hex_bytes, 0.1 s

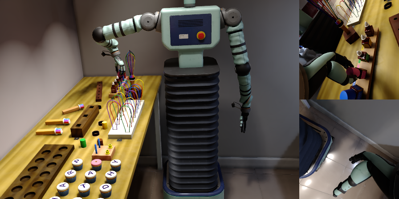R 552 1034 1955, -29 70 -65, 32 72 62, 81, tips 13 -10 103, 18 89 104, 3 90 105. L -251 667 2184, -14 98 13, -74 -19 64, 19, tips 13 -23 104, 20 -54 105, 5 -56 105. Base. Camera 1588, -2 37 93, 100 6 0

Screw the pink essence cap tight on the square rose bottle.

8008008008008008000008008008008008008008008008008047FB8007F9781A7CF26800800800800800800800800800800800800
